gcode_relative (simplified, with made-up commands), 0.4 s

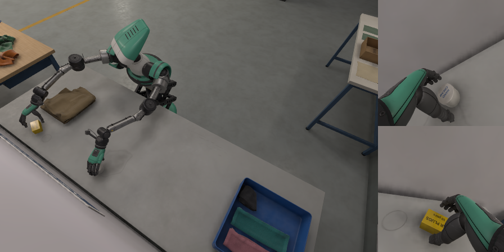R 835 -319 56, 29 18 -94, 88 -43 19, 78, tips 15 1 125, 21 95 126, 4 95 125, -12 95 122, -27 96 107. L 839 254 55, 18 3 -98, -97 -16 -18, 91, tips 15 6 124, 21 -99 125, 4 -100 125, -12 -100 122, -27 -99 105. Base. Camera 983 913 1161, -51 -25 -82, -51 86 5

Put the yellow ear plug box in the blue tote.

T1 G91 G1 X2.4 Y-0.2 Z-19.0 A0.0 B0.0 C0.0 S70.5
T1 M100 (thumb) 0.0 3.6 -0.5
T1 M100 (index) 0.1 -2.0 -0.5
T1 M100 (middle) 0.1 -2.6 0.0
T1 M100 (ring) 0.1 -1.9 0.0
T1 M100 (little) 0.0 -1.0 0.5
T2 G91 G1 X2.7 Y-0.2 Z-19.2 A0.0 B0.0 C0.0 S87.9
T2 M100 (thumb) -0.1 -1.1 0.1
T2 M100 (index) 0.1 1.2 0.0
T2 M100 (middle) 0.0 1.2 0.0
T2 M100 (ring) 0.0 1.1 0.0
T2 M100 (little) 0.0 -1.1 0.4
